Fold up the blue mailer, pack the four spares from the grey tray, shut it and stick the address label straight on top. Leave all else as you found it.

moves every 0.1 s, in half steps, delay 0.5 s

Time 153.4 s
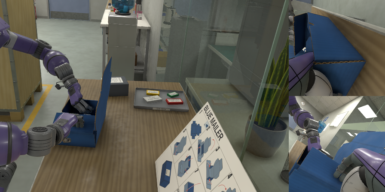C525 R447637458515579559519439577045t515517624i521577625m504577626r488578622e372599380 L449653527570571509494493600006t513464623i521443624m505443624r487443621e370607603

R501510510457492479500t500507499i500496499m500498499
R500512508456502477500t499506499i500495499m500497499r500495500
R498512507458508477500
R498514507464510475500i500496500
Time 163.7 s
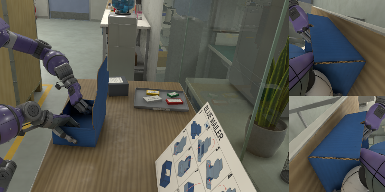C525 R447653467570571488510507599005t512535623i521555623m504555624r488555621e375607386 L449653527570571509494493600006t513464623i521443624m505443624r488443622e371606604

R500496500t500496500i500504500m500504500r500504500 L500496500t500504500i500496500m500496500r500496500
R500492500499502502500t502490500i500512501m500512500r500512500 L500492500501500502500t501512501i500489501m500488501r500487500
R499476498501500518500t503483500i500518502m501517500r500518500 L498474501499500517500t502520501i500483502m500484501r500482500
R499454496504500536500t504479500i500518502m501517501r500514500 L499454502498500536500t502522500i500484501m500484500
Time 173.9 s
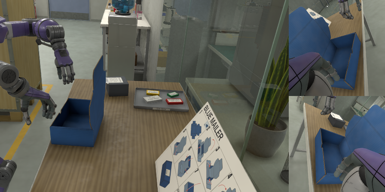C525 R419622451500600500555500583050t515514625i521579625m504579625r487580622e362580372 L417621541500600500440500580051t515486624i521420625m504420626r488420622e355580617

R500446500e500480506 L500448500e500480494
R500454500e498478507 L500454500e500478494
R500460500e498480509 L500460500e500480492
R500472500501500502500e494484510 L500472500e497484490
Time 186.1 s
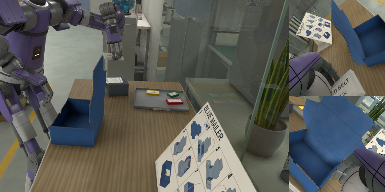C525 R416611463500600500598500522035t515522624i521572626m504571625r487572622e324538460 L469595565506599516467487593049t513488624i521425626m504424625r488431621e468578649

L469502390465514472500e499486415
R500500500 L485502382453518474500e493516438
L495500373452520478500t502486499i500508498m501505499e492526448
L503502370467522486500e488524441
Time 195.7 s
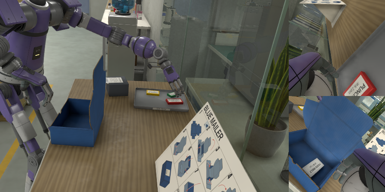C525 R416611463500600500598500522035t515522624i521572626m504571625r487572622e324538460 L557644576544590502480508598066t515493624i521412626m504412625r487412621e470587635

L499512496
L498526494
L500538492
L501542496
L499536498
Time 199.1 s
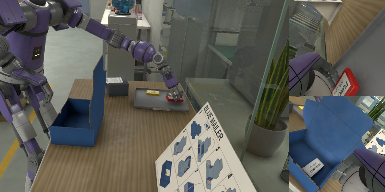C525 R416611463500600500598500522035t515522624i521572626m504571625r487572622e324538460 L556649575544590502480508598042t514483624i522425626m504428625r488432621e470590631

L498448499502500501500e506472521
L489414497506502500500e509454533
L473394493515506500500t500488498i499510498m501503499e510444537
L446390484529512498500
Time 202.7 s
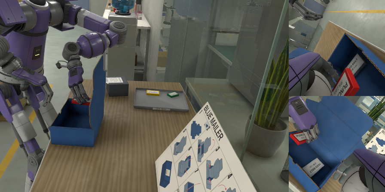C525 R416611463500600500598500522035t515522624i521572626m504571625r487572622e324538460 L446634512544590495500506600042t514484624i522425626m505428625r488432621e474575593

Lt500501500i500499500m500499500
Lt500501500i500499500m500498500r500498500
Lt500502500i500498500m500497501r500497500
Lt500502500i500498500m500496501r500496500
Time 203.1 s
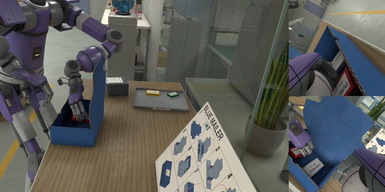C525 R416611463500600500598500522035t515522624i521572626m504571625r487572622e324538460 L446652510543590493501507600042t514484624i522425626m505428625r488432621e471586593

L502502499t500505500i500494500m501491501r500493500
Lt501508500i500490500m500485500r500486500
Lt501506500i499492500m500489500r500486500
Lr500489500
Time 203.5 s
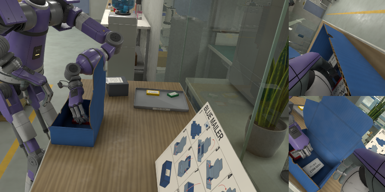C525 R416611463500600500598500522035t515522624i521572626m504571625r487572622e324538460 L446654510543590492502508600045t514485624i522423626m504427625r488432621e470587594

Lt502502500m500500499
hold
Lm500501500
hold
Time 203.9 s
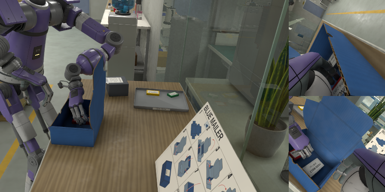C525 R416611463500600500598500522035t515522624i521572626m504571625r487572622e324538460 L446655510543590493502507600056t513490624i522418626m505418626r488424622e470587594

hold
L500478500t502505500i500497500m500496500r500496500
L500452500t502506500
L502414499t500503500e520448496
L502386499t499500500i500499499e523428492
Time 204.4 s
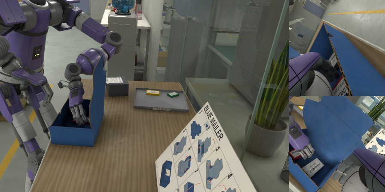C525 R416611463500600500598500522035t515522624i521572626m504571625r487572622e324538460 L446655510543590493502507600065t515493624i521413626m504414625r487413622e470587594

L500364500e523414493
L500364500e517414495
L500366500e513412496
L501368502e508414498
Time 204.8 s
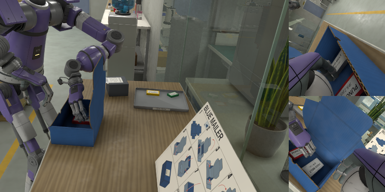C525 R416611463500600500598500522035t515522624i521572626m504571625r487572622e324538460 L446648510543590493502507600072t516498624i521411626m504410625r487410622e471585594

L499382517500496500500e507424510
L498402538501492502500e507436525
L496430568506484507500
L494460589516478512500
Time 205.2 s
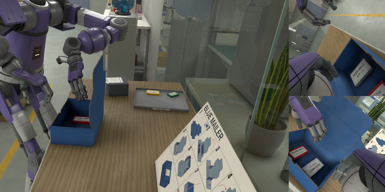C525 R416611463500600500598500522035t515522624i521572626m504571625r487572622e324538460 L446621510543590492502508600072t515497624i521410625m504410625r487409622e476569593

L496480609535468521500
L498496619552462529500e500466531
L507502619555462534500
L519504613547468534500t500497500i500504500m500503500r500503500
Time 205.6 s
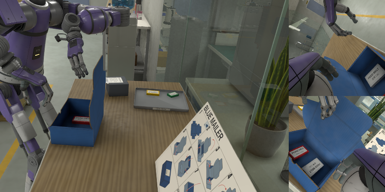C525 R416611463500600500598500522035t515522624i521572626m504571625r487572622e324538460 L445597517542591496496507600072t515497624i521410625m504410625r487409622e478551598

L543504606529476537500t500495500i500506500m500505500r500505500
L562502595508486535500i500506500r500505500
L585502580484492523500t500495500m500505500r500505500
L601502569467494507500t500498500i500502500m500501500
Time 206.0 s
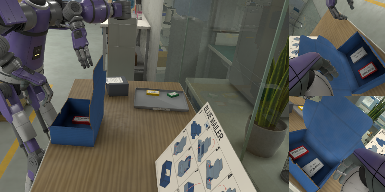C525 R416611463500600500598500522035t515522624i521572626m504571625r487572622e324538460 L444595539526593525477480595072t515497624i521410625m504410625r487409622e478546603

L616502559460492484500t500494500i500504500m500502500
L621500553460488468500t499500500i500501500
L626502548464484454500t500495500i500503500m500502500
L623502546474480451500t500501500i500498500m500501500
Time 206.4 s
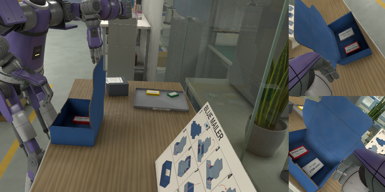C525 R416611463500600500598500522035t515522624i521572626m504571625r487572622e324538460 L452595560499591541472460587063t515493624i521416625m504414625r488414622e479549625

L627502543484480465500
L630502542493484481500e479498522
L632502540496488495500e498496501
L632502540500490500500e511498488
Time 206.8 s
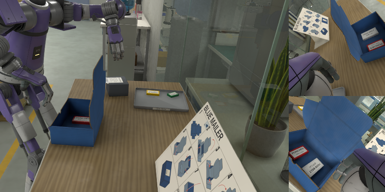C525 R416611463500600500598499522035t515522624i521572626m504571625r487572622e324538460 L476596571509599515463490592056t515489624i521419625m504416625r488416622e467556657

L632502542499490502500
L630502540499490502500
L632500540499490502500
L627506537501492502500
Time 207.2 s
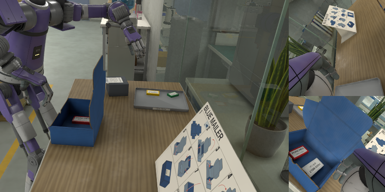C525 R416611463500600500598500522035t515522624i521572626m504571625r487572622e324538460 L503596579528596507452507588057t515489624i521417625m504417625r488416622e457558669

L616520534501492502500
L598538531500492500500
L568562520500494500500
L547586514e516526468
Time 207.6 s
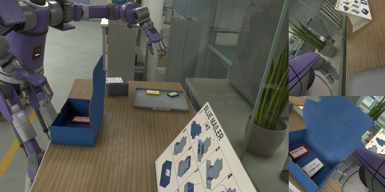C525 R416611463500600500598500522035t515522624i521572626m504571625r487572622e324538460 L533596589525597508445507583057t515489624i521417625m504417625r488416622e462558663

L524612504e509534479
L509630502e503544482
L500636500e501552481
L499630498
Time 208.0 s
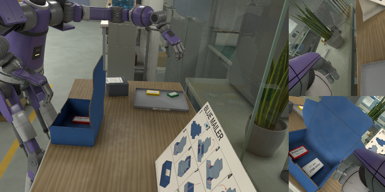C525 R416611463500600500598500522035t515522624i521572626m504571625r487572622e324538460 L553603596523597509441506581057t515489624i521417625m504417625r488416622e469561654

L498604499
L498568499
L500534500
L500512500
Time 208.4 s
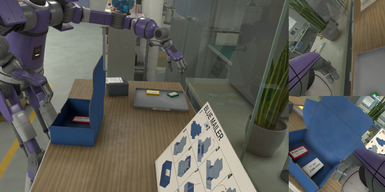C525 R416611463500600500598500522035t515522624i521572626m504571625r487572622e324538460 L556624597523597510441506580057t515489624i521417625m504417625r488416622e470567650

hold
hold
L498512501
L498528501500502500500
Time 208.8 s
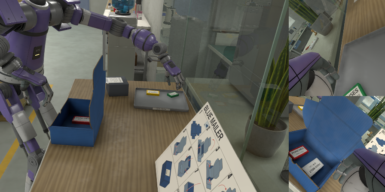C525 R416611463500600500598500522035t515522624i521572626m504571625r487572622e324538460 L556644597523597510441506580057t515489624i521417625m504417625r488416622e470577645

L498540499500504500500
L498542499
L498536501500502500500
L498530501
L501516502
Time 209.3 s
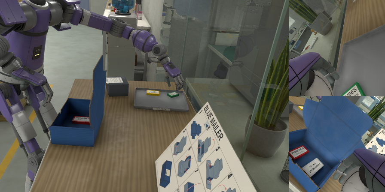C525 R416611463500600500598500522035t515522624i521572626m504571625r487572622e324538460 L556645597523597510441506580057t515489624i521417625m504417625r488416622e470577645

hold
hold
Lt500497500i500503500m500503500r500503500
Lt500495500i500506500m500505500r500505500
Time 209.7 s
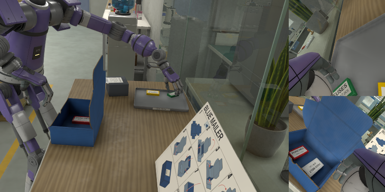C525 R416611463500600500598500522035t515522624i521572626m504571625r487572622e324538460 L556653597523597509443506582057t515489624i521417625m504417625r488416622e469582642

Lm500505500r500505500
L500502500t500495500i500505500m500505500r500505500
Lt500495500i500505500m500505500r500505500
Lm500505500r500505500
Lt501495500i500504500m500505500r500505500
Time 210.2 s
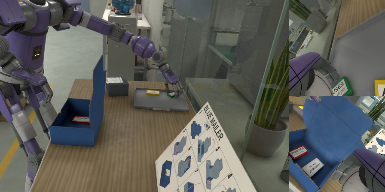C525 R416611463500600500598500522035t515522624i521572626m504571625r487572622e324538460 L556654597523597509443506582057t515490624i521417625m504418625r488417622e469583641

Lt501495500i500504500m500505500r500505500
Lt501495500i500504500m500505500r500505500
Lt501495500i500504500m500505500r500505500
Lt501499500i500504500m500501500r500505500
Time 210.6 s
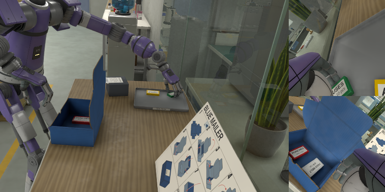C525 R416611463500600500598500522035t515522624i521572626m504571625r487572622e324538460 L556655597523597509443506582047t514486624i521424625m504424625r488423622e469583641

Lt501497499i500499500m500501499r500504500
Lt501492499i500501500m500502499
Lt501487498i500504499m500504499
Lt501486498i500506499
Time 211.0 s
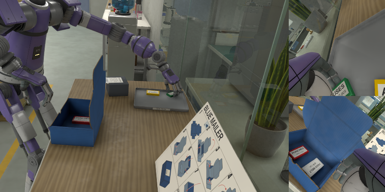C525 R416611463500600500598500522035t515522624i521572626m504571625r487572622e324538460 L556655597523597509443506582038t514483625i521429625m504430626r488430622e469583641

L500496500i500507499m500506499r500501500
L500488500i500508498
L502474499m500506498r500501500
L502464499t501492499i500505499m500505498r500501500
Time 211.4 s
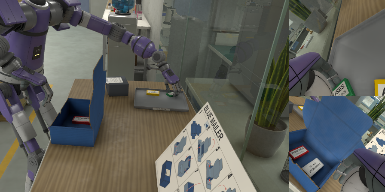C525 R416611463500600500598500522035t515522624i521572626m504571625r487572622e324538460 L556655597523597509443506582036t514482624i521430625m504431625r488435622e469583641

L500464500t501491499
L500472500m500504499e502478514
L500484500e502484508
hold
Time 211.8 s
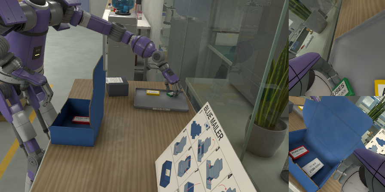C525 R416611463500600500598500522035t515522624i521572626m504571625r487572622e324538460 L556654597523597509443506582034t515480624i521430625m504431626r488436622e469583642

hold
hold
L499478498
L498452499
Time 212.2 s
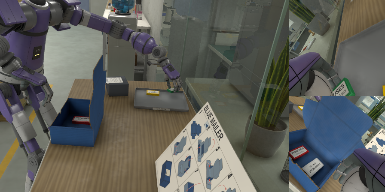C525 R416611463500600500598500522035t515522624i521572626m504571625r487572622e324538460 L556647597523597509443506582035t515481624i521431625m504431626r488437622e470579645

L492420502499506502500
L479408506495514505500
L457410510491532513500t499490499
L433428513488548518500t499489498i499506498
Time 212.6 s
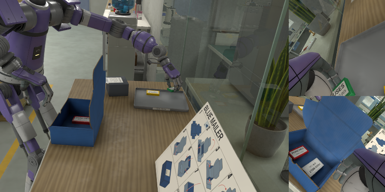C525 R416611463500600500598500522035t515522624i521572626m504571625r487572622e324538460 L556646597523597509443506582035t515481625i521430625m504431626r488437622e470578645

L418440513485556521500t500488497i499507498m500505498
L413448510485558521500t501487497
L407456503486556518500e488486522
L403468494490552515500
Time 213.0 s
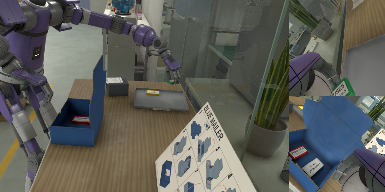C525 R416611463500600500598500522035t515522624i521572626m504571625r487572622e324538460 L554632597522597507446506584035t515481625i521430625m504431626r488437622e469572650

L400484485494542508500i500507499
L391496475497536503500
L384510464499528496500
L381520455502522491500
